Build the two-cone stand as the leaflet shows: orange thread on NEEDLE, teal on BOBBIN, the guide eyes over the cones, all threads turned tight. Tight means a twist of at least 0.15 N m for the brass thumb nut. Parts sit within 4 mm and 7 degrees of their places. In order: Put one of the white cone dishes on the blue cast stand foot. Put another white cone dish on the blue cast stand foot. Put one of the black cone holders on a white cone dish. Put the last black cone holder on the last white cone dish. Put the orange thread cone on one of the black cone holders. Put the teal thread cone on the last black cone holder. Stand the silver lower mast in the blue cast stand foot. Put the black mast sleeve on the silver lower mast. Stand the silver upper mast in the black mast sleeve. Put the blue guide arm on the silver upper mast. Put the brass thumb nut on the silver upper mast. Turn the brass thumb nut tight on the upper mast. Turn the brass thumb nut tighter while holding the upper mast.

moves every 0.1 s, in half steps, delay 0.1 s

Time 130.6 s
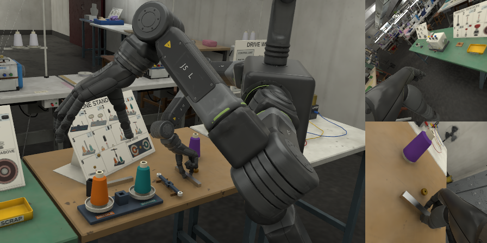C519 R516674598514597479584499554003t515535625i515563627m506543574r490540566l478539560e528578636 L465565415501600501599499515096t515512623i521394624m504394625r487393622l472396602e537560375

Rt502516494i503483493
Rm500500497r500500497l501500497
Rt502516495i503483494m500500497r500500497l501500497
Rm500500497r500500497
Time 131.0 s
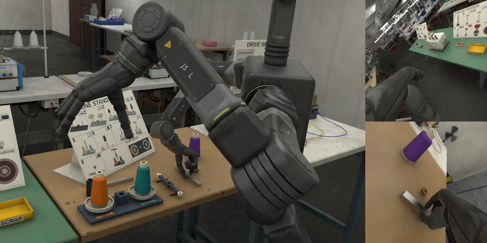C519 R516674598515596478584499554001t515536624i515562626m506544571r490540563l479539557e528578636 L465565415501600501599499515096t515512623i521394624m504394625r487393622l472396602e537560375

Rt501515495m500500497r500500497l500500498
Rm500500497r500500497l500500498
hold
R498500500m500500497r500501498l500501498
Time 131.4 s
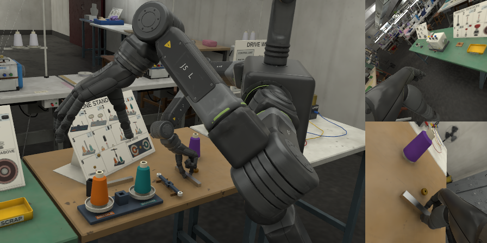C519 R516674598515596478584499554001t515537624i515562626m507544568r490540560l479539554e528578636 L465565415501600501599499515096t515512623i521394624m504394625r487393622l472396602e537560375

R498482500
R498460498500502502500m500500497r500501498e507474509
R493442493505512503500t501513495i502485495m500501498r499501499l500501499
R486438486511524504500t501508497i501489497m500501498r499501499
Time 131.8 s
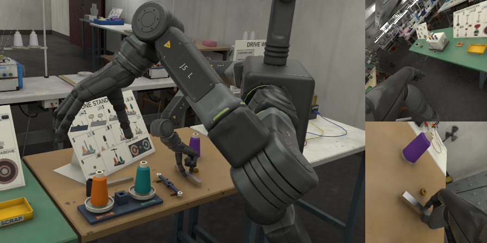C519 R516672598514597478584500554001t515537624i516562626m507544565r490541557l479540552e529577636 L465565415501600500599499515096t515512623i521394624m504394625r487393622l472396602e537561375

R476442477515532508500t501510497i502488497l500501499
R469450470517538508500t501512496i502486496r500502499
R465456467519540507500t502514495i503485495
R464460465519540505500t502516495i503484495
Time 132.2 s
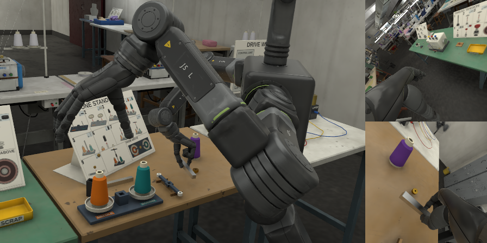C519 R512661594506599485593500537003t514536624i515561626m507545563r490542556l478542551e529572637 L465565415501600500599499515096t515512623i521394624m504394625r487393622l472396602e537560375

R465462467519540503500i503483494
R467464467519540503500t502516495
R467464468520540501500
R469464470520538501500
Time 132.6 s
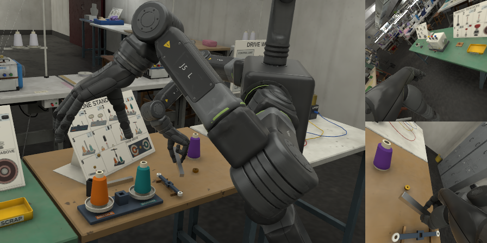C519 R505654588501600497599500511002t515536624i516561626m507545563r490543556l478542551e523570634 L465565415501600500599499515096t515512623i521394624m504394625r487393622l472396602e537560375

R469462470520540499500t502514495i502486495
R471462470518540499500t502509497i501490497e468480476
R472462472518540497500t501508498i500492498m500500501
R472462474518538495500r500500501l500500501
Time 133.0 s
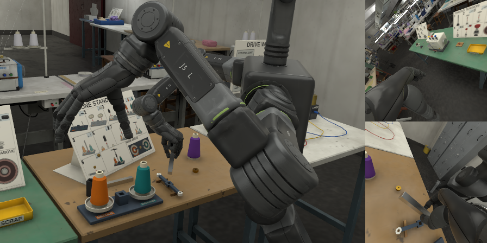C519 R499647582502599510599500485002t515536624i516561626m507545563r490543556l478542551e518568630 L465565415501600500599499515096t515512623i521394624m504394625r487393622l472396602e537560375

R474462476519540493500
R474462478519540493500m500500501
R476460477519540491500
R476460477517540491500
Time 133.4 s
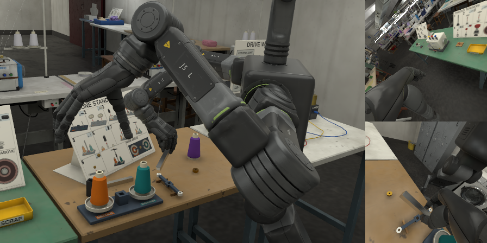C519 R494640578509597521592500461003t515536625i515562626m507545563r490543557l478542552e513564626 L465565415501600501599499515096t515512623i521394624m504394625r487393622l472396602e538560375

R476460477517540489500
R477460481515540490500
R477460481514540488500
R477460481514540486500
